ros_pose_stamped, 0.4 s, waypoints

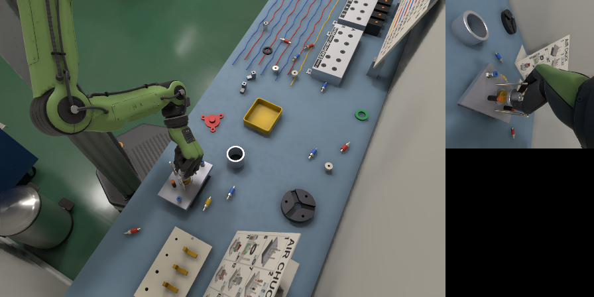R 98 -503 109, -57 -18 -80, 33 -94 -2, 8, tips 15 31 124, 15 64 125, 7 45 63, -10 43 56. Base. Camera 33 -909 933, 21 43 -88, 85 -53 -5
pose: {position: {x: 0.0979, y: -0.5026, z: 0.1086}, orientation: {x: 0.936, y: 0.161, z: -0.310, w: 0.042}}
gripper: {position: 0.0083}
thumb: {thumb_x: 0.0152, thumb_y: 0.0312, thumb_z: 0.1238}
index: {index_x: 0.0151, index_y: 0.0639, index_z: 0.1249}
middle: {middle_x: 0.0066, middle_y: 0.0451, middle_z: 0.0628}
ring: {ring_x: -0.0101, ring_y: 0.0434, ring_z: 0.0556}
base: {forward: 0.0000, left: 0.0000, turn_left: 0.000}

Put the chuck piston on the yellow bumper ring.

pose: {position: {x: 0.0976, y: -0.5019, z: 0.1013}, orientation: {x: 0.936, y: 0.161, z: -0.311, w: 0.043}}
gripper: {position: 0.0000}
thumb: {thumb_x: 0.0152, thumb_y: 0.0462, thumb_z: 0.1188}
index: {index_x: 0.0174, index_y: 0.0485, index_z: 0.1199}
middle: {middle_x: 0.0065, middle_y: 0.0452, middle_z: 0.0629}
ring: {ring_x: -0.0101, ring_y: 0.0435, ring_z: 0.0556}
